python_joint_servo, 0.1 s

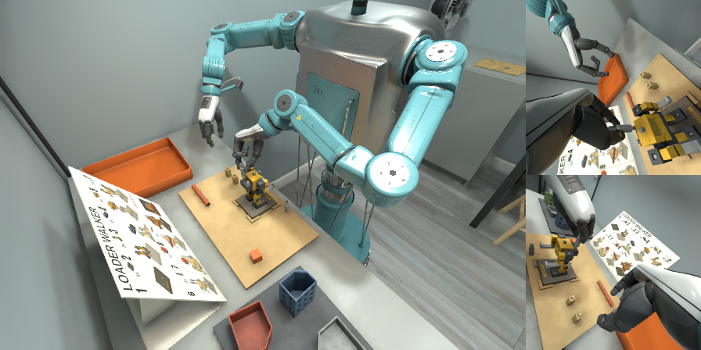R joints 73 69 -77 127 63 -49 36, 438 -202 971, -3 15 -99, 87 49 5, 26, tips 15 18 124, 15 76 126, 7 44 74. L joints 68 21 -75 120 31 -78 10, 455 -16 980, 48 17 -86, -34 94 0, 1, tips 15 -35 124, 17 -58 125, 6 -45 62. Torso joints 325. Base. Camera 736 489 1465, -42 -61 -67, -80 60 -4
right.servo_j([1.272, 1.205, -1.348, 2.208, 1.102, -0.860, 0.624])
right.gripper.move(0.026)
right.move_thumb(0.015, 0.018, 0.124)
right.move_index(0.015, 0.076, 0.126)
right.move_middle(0.007, 0.044, 0.074)
left.servo_j([1.181, 0.375, -1.306, 2.086, 0.534, -1.356, 0.167])
left.gripper.move(0.001)
left.move_thumb(0.015, -0.035, 0.124)
left.move_index(0.017, -0.058, 0.125)
left.move_middle(0.006, -0.045, 0.062)
torso.move(0.325)
base.move(0.000, 0.000, 0.000)

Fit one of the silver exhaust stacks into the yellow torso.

left.servo_j([1.173, 0.381, -1.303, 2.088, 0.531, -1.343, 0.169])
left.gripper.move(0.000)
left.move_thumb(0.017, -0.050, 0.118)
left.move_index(0.019, -0.044, 0.119)
